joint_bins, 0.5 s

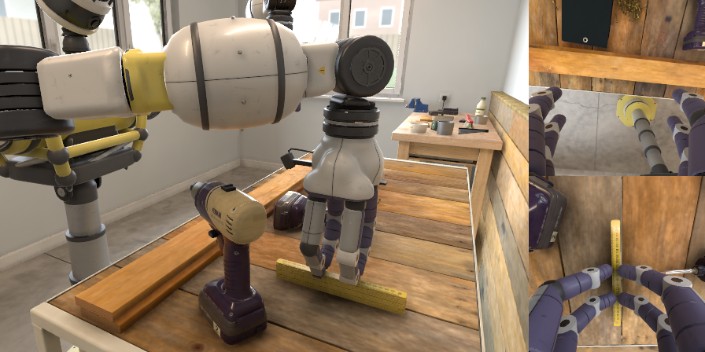R joints 103 22 -98 53 101 -94 -52, 918 -309 953, 0 1 -100, 14 99 0, 8, tips 30 -20 231, 29 14 229, -29 13 229, -29 -14 229. L joints 130 37 -104 97 -58 97 -35, 625 256 1156, 0 0 -100, -5 -100 0, 202, tips 29 117 235, 29 -117 235, -29 -117 235, -29 117 235. Torso joints 529. Camera 977 -872 1289, -32 90 -30, 94 33 1

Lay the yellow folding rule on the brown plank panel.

124 129 129 130 126 131 129 26 128 127 130 128 131 131 128 131 131 128 124 131 128 128 128 127 128 128 128 255 128 128 128 128 128 128 128 128 128 128 128 128 128
